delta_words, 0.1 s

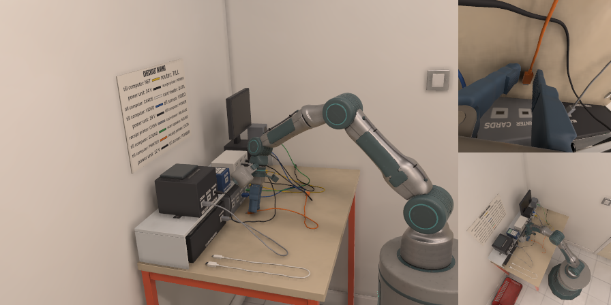R 36 749 1547, -18 96 -23, -25 -27 -93, 27. Base. Camera 1594, -2 31 95, 100 8 0

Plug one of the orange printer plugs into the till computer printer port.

R right 1 down 10 near 1 tipaway 0 B500500500
